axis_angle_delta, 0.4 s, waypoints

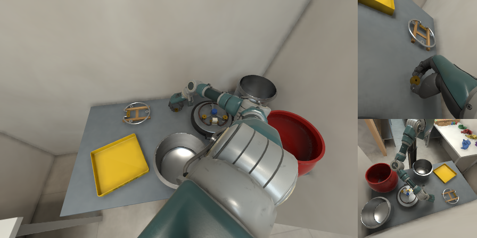R 470 -444 48, -1 0 -100, 82 57 -1, 19, tips 14 29 124, 23 63 126, 6 64 125, -10 43 56, -22 41 51. Base. Head -48 56. Camera 100 -59 732, 37 -41 -83, -74 -67 0

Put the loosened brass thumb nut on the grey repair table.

position: 0.1 0.1 -0.7; rotation: -0.47 -0.63 -0.62 0.3; gripper: 0.4; thumb: 0.2 1.8 -0.6; index: -0.1 -0.8 -0.2; middle: 0.0 -0.8 -0.3; ring: 0.0 -0.1 0.0; little: 0.1 -0.1 0.1
base: 0.0 0.0 -0.1
head: 0.1 0.0
